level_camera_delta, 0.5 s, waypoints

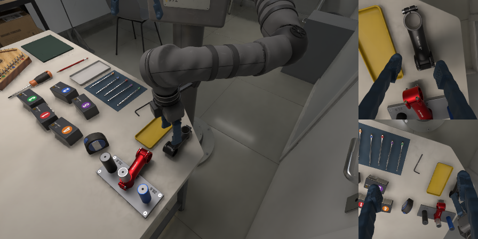R -124 232 605, 0 100 0, 98 0 -18, 124. L -19 483 348, 4 100 6, 48 3 -88, 55. Camera 586, 1 77 63, 100 -1 0

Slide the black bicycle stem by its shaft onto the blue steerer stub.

L519514516501446494500
